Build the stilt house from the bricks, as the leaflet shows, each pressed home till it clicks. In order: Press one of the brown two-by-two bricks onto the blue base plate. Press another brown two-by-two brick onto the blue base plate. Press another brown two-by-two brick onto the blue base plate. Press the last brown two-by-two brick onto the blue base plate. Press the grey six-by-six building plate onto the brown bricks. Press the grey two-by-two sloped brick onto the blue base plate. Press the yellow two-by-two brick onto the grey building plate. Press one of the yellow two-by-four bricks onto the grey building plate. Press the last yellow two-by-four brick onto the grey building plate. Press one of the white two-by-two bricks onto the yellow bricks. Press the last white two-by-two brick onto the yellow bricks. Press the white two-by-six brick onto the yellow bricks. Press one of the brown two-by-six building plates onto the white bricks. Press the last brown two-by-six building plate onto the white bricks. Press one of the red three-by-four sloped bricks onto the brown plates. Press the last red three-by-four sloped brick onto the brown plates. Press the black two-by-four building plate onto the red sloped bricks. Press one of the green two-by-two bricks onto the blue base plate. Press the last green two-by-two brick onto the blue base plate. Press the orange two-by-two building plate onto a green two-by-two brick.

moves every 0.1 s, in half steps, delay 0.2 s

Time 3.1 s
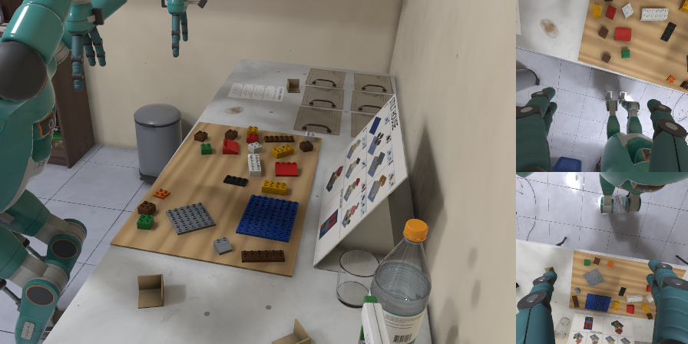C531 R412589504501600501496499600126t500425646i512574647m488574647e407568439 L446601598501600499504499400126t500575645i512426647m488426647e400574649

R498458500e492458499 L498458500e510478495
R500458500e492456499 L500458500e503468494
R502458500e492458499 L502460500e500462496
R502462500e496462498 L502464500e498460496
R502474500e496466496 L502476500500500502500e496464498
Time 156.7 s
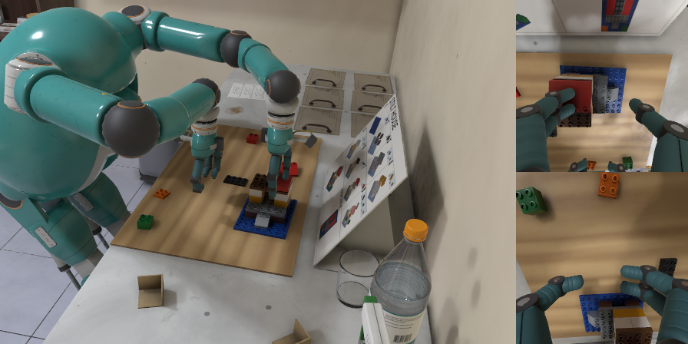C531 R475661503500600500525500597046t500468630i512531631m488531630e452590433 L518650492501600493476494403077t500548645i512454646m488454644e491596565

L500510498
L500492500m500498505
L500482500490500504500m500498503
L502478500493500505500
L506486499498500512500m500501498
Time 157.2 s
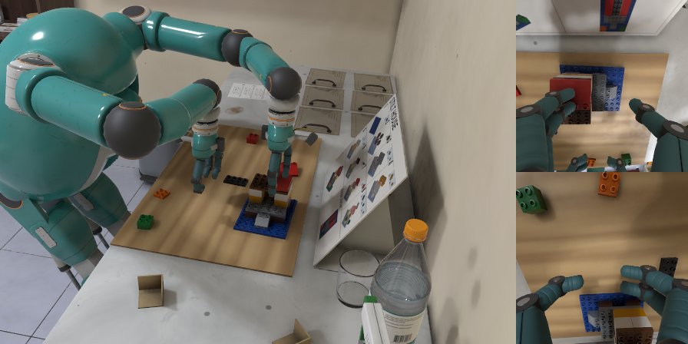C531 R475661503500600500525500597046t500468630i512531631m488531630e452590433 L517648492499600491476492403078t500548645i512454646m488452650e492595567

L508498497503500520500m500502497
L510502496506500523500
L508502497506500523500m500500498
L504502499503500518500
L500502500502500510500
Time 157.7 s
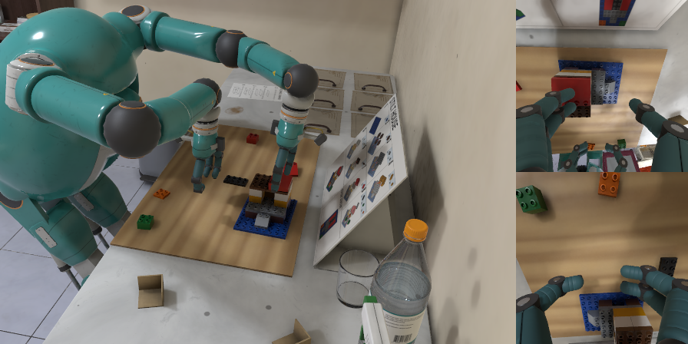C531 R475661503500600500525500597046t500468630i512531631m488531630e452590433 L519646491483598494478490403077t500548645i512454646m488454647e485593555

L502502502
hold
hold
hold
hold
hold
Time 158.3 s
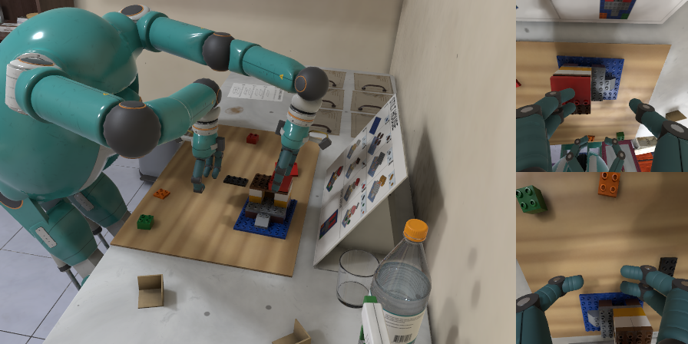C531 R475661503500600500525500597046t500468630i512531631m488531630e452590433 L519646491479598495478490403077t500548645i512454646m488454647e481593548

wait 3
L500498500
hold
L500498498499500494500
L496500501496500488500
L495502505496500487500
L494502503496500487500
L494500499495500485500
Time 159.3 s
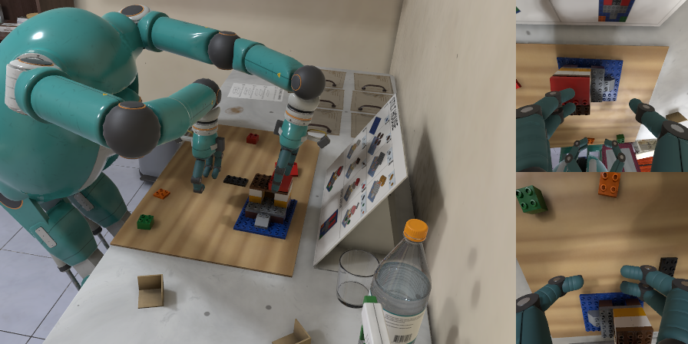C531 R475661503500600500525500597046t500468630i512531631m488531630e452590433 L519646491484598493478490403077t500548645i512454646m488454647e487594558

L494502501495500485500
L494502503496500487500
L494508501496500490500
L496516501
L498526500500500498500
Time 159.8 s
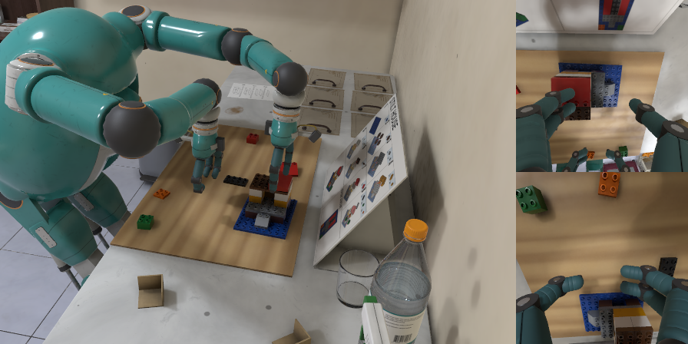C531 R475661503500600500525500597046t500468630i512531631m488531630e452590433 L518646492497599490476489403077t500548645i512454646m488454647e492595567

L502530500
L500536500
L500544498
L500546498
L500544498m500499504
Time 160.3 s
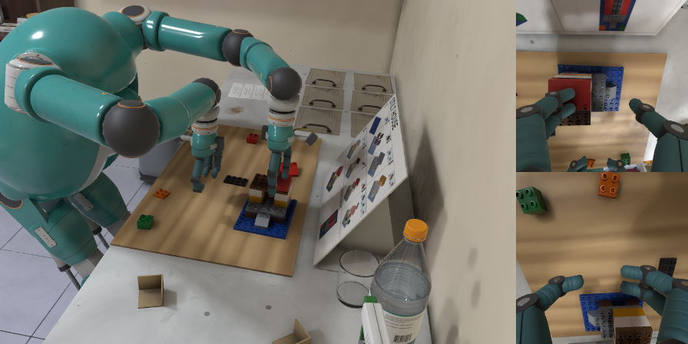C531 R475661503500600500525500597046t500468630i512531631m488531630e452590433 L517650492499600490476490403077t500548645i512454646m488454644e492596567

Lm500499505
L500542498m500498506
hold
Lm500498507
hold
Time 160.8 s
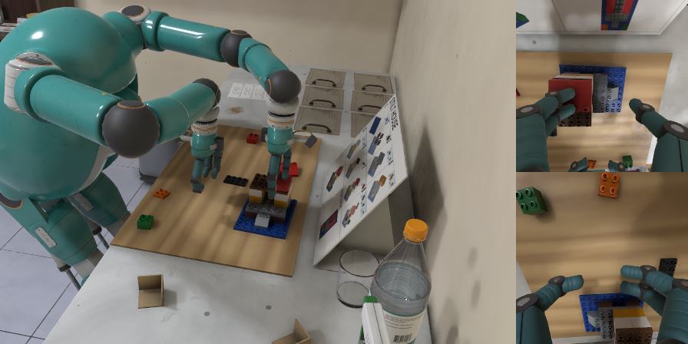C531 R475661503500600500525500597046t500468630i512531631m488531630e452590433 L517650492500600493476493403077t500548645i512454646m488454643e491596566

L500528498m500497507
L500504498
L500488498
L502480500
L504480501495498507500
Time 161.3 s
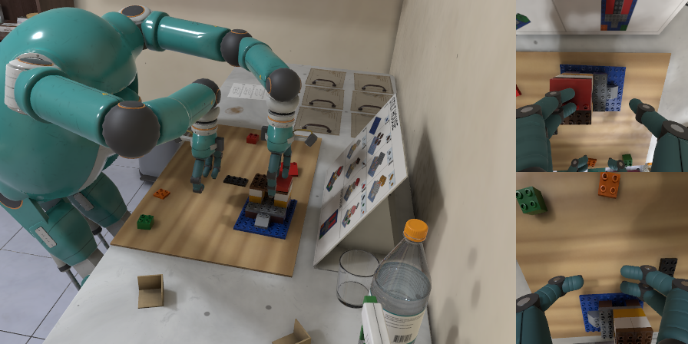C531 R475662503500600500525500597046t500468630i512531631m488531630e452590433 L517649492499600493476493403078t500548645i512454646m488453649e491595566

L506488499498500514500m500501498
L508498497503500520500m500502496
L510502496506500521500
L508502497506500523500
L504504497503500520500
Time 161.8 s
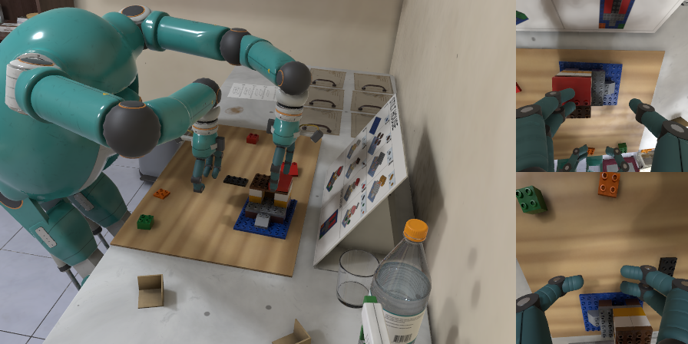C531 R475661503500600500525500597046t500468630i512531631m488531630e452590433 L519646491488599492478490403077t500548645i512454646m488454648e488594559

L500502500502500512500e439490425
hold
L501502504
hold
L500502500
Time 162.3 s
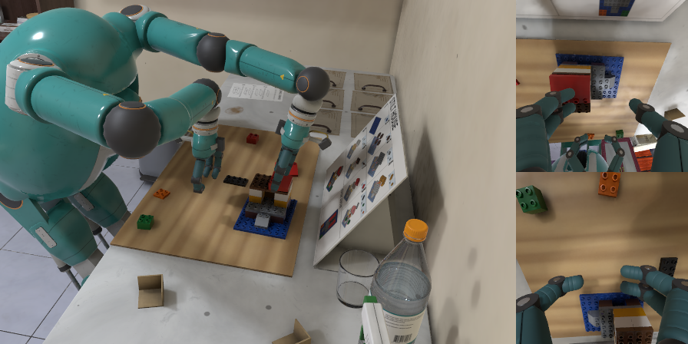C531 R475661503500600500525500597046t500468630i512531631m488531630e452590433 L519646491477597494479489403077t500548645i512454646m488453647e477592545

hold
hold
hold
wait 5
L505500507501500496500e532502535
L507500519503500493500e556506572
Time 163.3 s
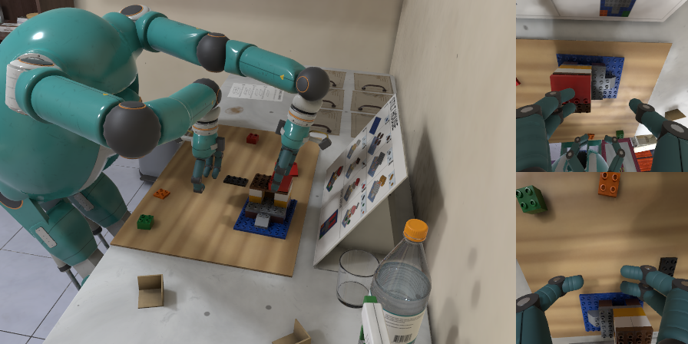C531 R475661503500600500525500597046t500468630i512531631m488531630e452590433 L519646491477597495479489403077t500548645i512454646m488453647e477592545

L506500527505500491500
L508502535506502489500
L514496550509502482500
L517498568513502478500
L518496574514502475500
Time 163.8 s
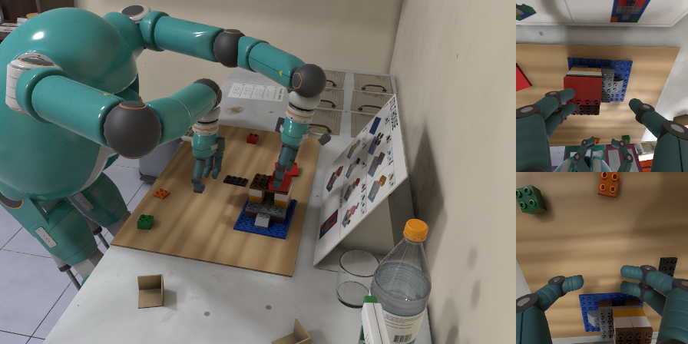C531 R475661503500600500525500597046t500468630i512531631m488531630e452590433 L521646498485599499477496403077t500548645i512454646m488453647e490593563

L514502563513502478500
L509510541508502485500
L504514522505502493500
L503512508
L500510500
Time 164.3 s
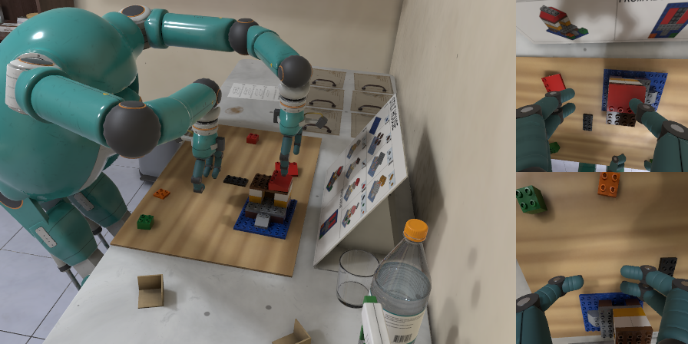C531 R475661503500600500525500597046t500468630i512531631m488531630e452590433 L525647514503600509477509403077t500548645i512454646m488453647e495591578

hold
hold
hold
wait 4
L500506502
L498514502
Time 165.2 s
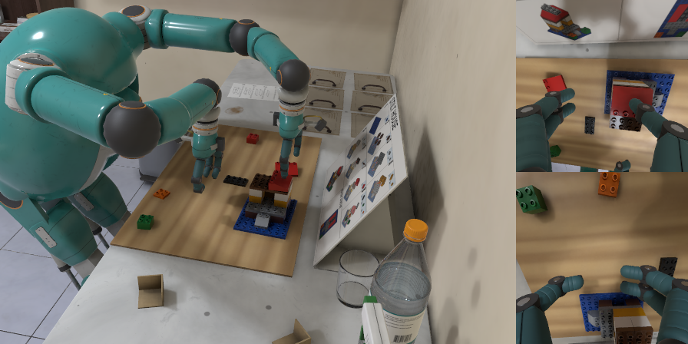C531 R475661503500600500525500597046t500468630i512531631m488531630e452590433 L525649514503599510476510403077t500548645i512454646m488453647e495592578

L498526502
L500534500
L500544502502500502500
L499552504t500501501
L495550507t500501502
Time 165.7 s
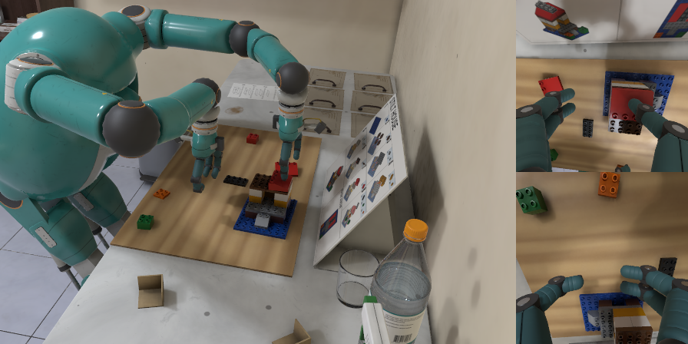C531 R475661503500600500525500597046t500468630i512531631m488531630e452590433 L526651513504600506477507403076t500547644i512454646m488453647e496594579

Lt500502503
L491544508
Lt500502503
Lt500502503
hold
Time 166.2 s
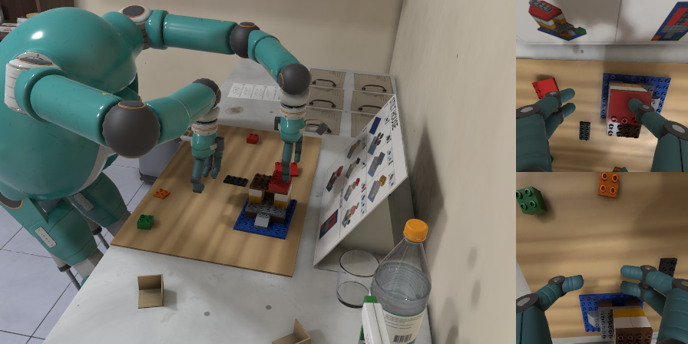C531 R475661503500600500525500597046t500468630i512531631m488531630e452590433 L526652513503600503478504403076t500547644i512454646m488453647e496594580

L491540508
L495518507
L499492504t500503502
L498474500
L498464500t500500501
L498474500t500498499
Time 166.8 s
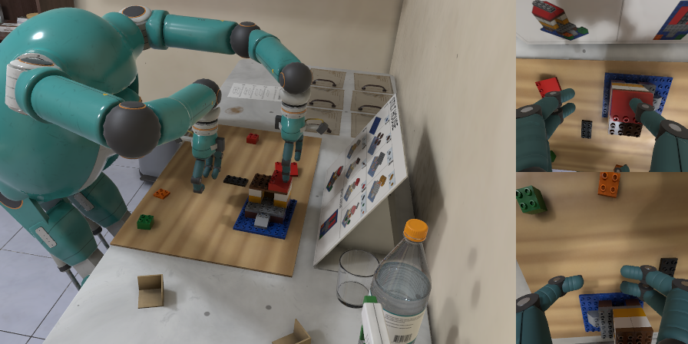C531 R475662503500600500525500597046t500468630i512531631m488531630e452590433 L526650514502600507477507403079t500550647i512454646m488453647e496592578

Lt500498498
hold
hold
L500492512500492500500t500502500i500497500m500498500
L502488524500482500500
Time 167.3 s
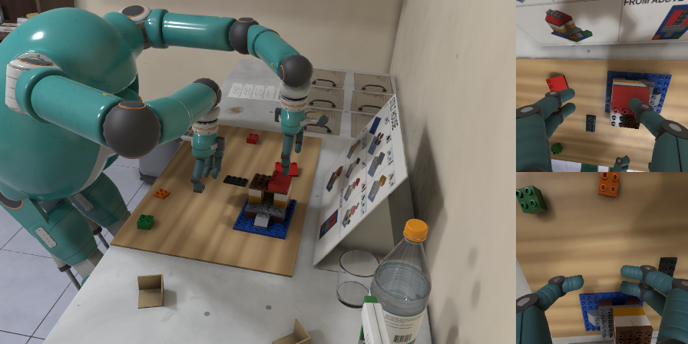C531 R475661503500600500525500597046t500468630i512531631m488531630e452590433 L526646514503599510476510403077t500548646i512454646m488453647e495590577

L504496534498466500500t500502500m500498500
L502510538496452501500i500499500
L501518540496440501500
L501520542498436498500
L503522542498434498500
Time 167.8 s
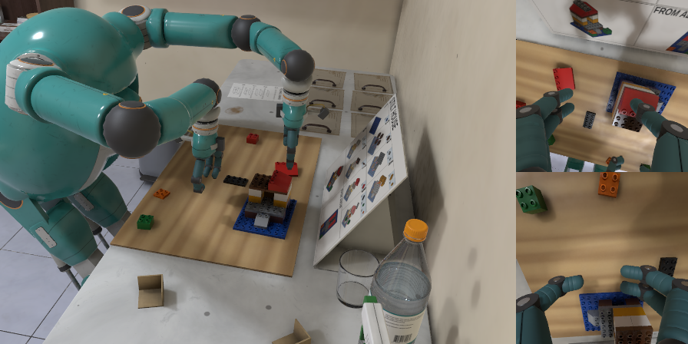C531 R475661503500600500525500597046t500468630i512531631m488531630e452590433 L526646522500600508505508400081t500550646i512451646m488452647e497591587

L503522540496434499500
L501522540496434499500
L501522542498434498500
L503522542497434496500
L503522540497434496500
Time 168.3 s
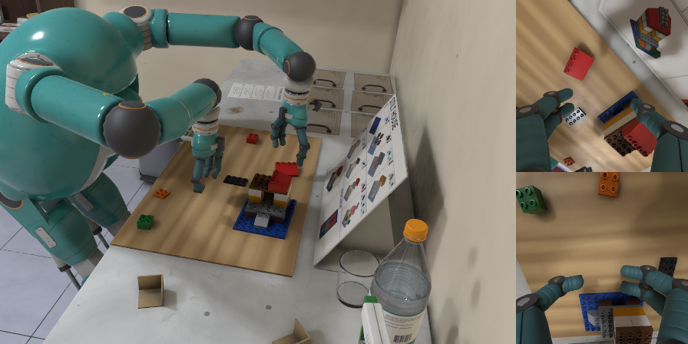C531 R475661503500600500525500597046t500468630i512531631m488531630e452590433 L527651533497600504562505421081t500550646i512451646m488452647e498595600

L503522540497434496500
L501524540500434498500
L500524538499436496500
L502526536499440496500
L502530534500450498500
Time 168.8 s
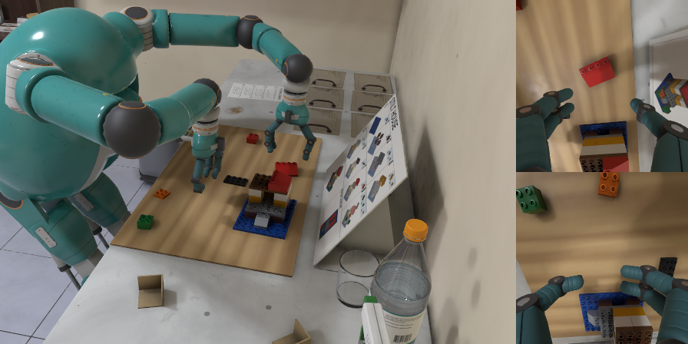C531 R475661503500600500525500597046t500468630i512531631m488531630e452590433 L527657543498600501596502471081t500550646i512451646m488452647e497598612

L501536530500464498500
L501534518500482498500
L499526508500494500500
L498514500
hold
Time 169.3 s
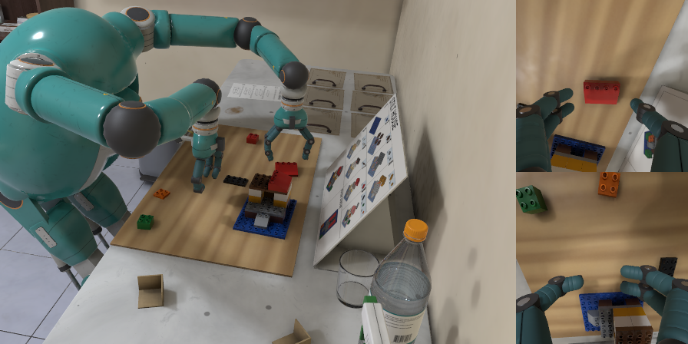C531 R475661503500600500525500597046t500468630i512531631m488531630e452590433 L528666551500600500600500504081t500550646i512451646m488452647e496601618

hold
hold
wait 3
L500526500t500491500i500509500m500509500
L500548500498500500500t500488500i500513500m500512500
L500542500t500489500i500512500m500512500
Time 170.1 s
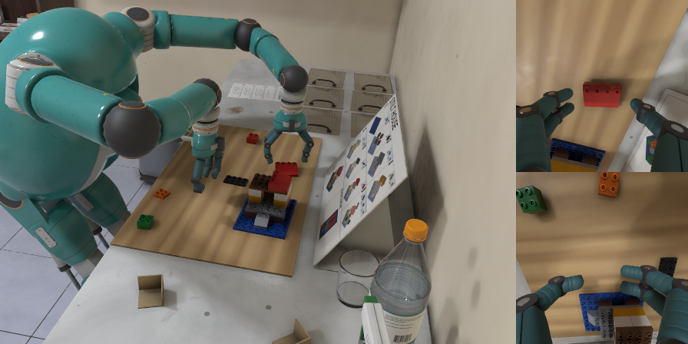C531 R475661503500600500525500597046t500468630i512531631m488531630e452590433 L527670550500600500600500504074t500546646i512455646m488455647e496602618

L500520500498500500500t500492500i500511500m500510500
L500506500t500501500i500500501m500501500
Lt500489498i500508499m500508499
Lt500476494i500517497m500517497
Lt500467490i500525494m500524494
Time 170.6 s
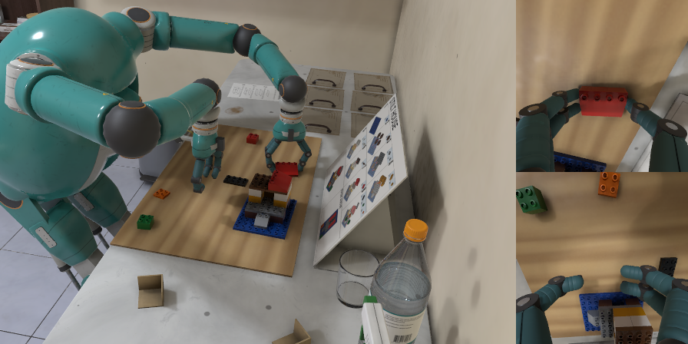C531 R475661503500600500525500597046t500468630i512531631m488531630e452590433 L527674550500600499600500504061t500540646i512462647m488462647e495605618

hold
Lt500467490i500527494m500527494
L500496500
L500488500500502500500
L500468498500508500500
L499448496500516500500
L496434490500534500500
